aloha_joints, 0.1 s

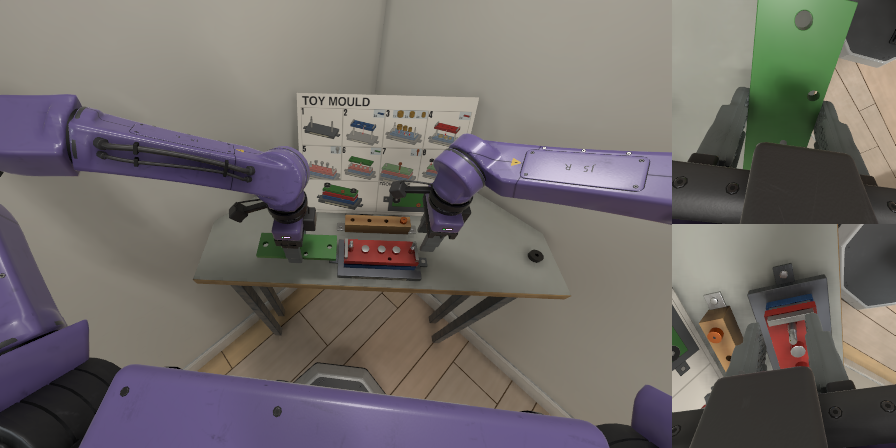R joints 123 44 56 118 82 84 -53, 436 -155 934, 0 0 -100, -100 -3 0, 37. L joints 129 37 51 124 -49 -75 6, 394 121 925, 0 0 -100, -100 -6 0, 58. Torso joints 718. Base. Camera 121 9 1422, 56 6 -83, 11 -99 0
[2.250, 0.640, 0.890, 2.161, -0.849, -1.310, 0.105, 0.61, 2.145, 0.769, 0.974, 2.051, 1.436, 1.472, -0.917, 0.39, 0.718, 0.000, 0.000, 0.000]

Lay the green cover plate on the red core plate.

[2.236, 0.450, 0.995, 2.029, -0.734, -1.329, 0.160, 0.51, 2.199, 0.947, 0.858, 2.050, 1.381, 1.500, -1.061, 0.42, 0.719, 0.000, 0.000, 0.000]
